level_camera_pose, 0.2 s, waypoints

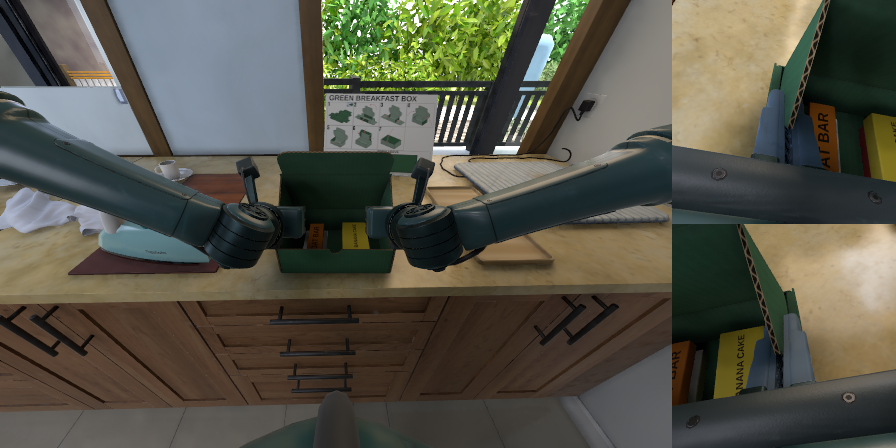R 106 257 391, -1 44 90, 100 0 1, 2. L -108 257 391, 2 44 90, 100 1 -2, 2. Base. Head 0 36. Camera 1266, 0 59 81, 100 0 0
R527564348499544590600500501002 L473564348502544590600501498002 B500500500 E500500

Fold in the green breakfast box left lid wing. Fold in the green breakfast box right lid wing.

R528567347500535594600499501000 L472566347500535594600503499000
